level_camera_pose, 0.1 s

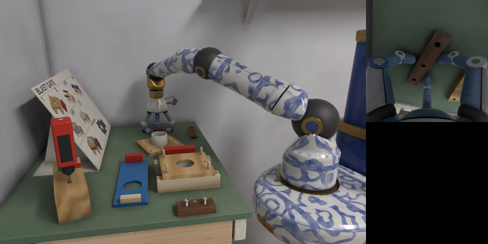R -111 406 1118, 0 100 0, 11 0 -99, 49, tips 0 -33 134, 28 16 134, -28 16 134. Base. Camera 1248, 0 31 95, 100 1 0
R472602529500600500511500401049t500500500i500500500m500500500 B500500500

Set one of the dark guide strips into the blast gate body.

R472602529500600500511500401044t500504499i497499499m503499499
